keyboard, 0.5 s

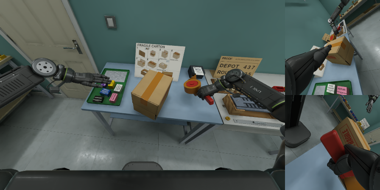R 384 521 374, 11 99 12, -99 11 -3, 0, tips 11 37 101, 17 35 102, 3 37 102, -10 43 100, -22 51 92. L -241 391 337, 17 98 5, -93 18 -33, 24, tips 46 -87 62, 23 -120 82, 3 -127 89, -15 -122 82, -33 -103 72. Base. Head 0 52. Camera 1528, 0 79 61, 100 0 0

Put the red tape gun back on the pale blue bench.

R> d3 f3 w3 thumb -1 -1 1 L> d2 f1 w4 B 69 -52 0.1
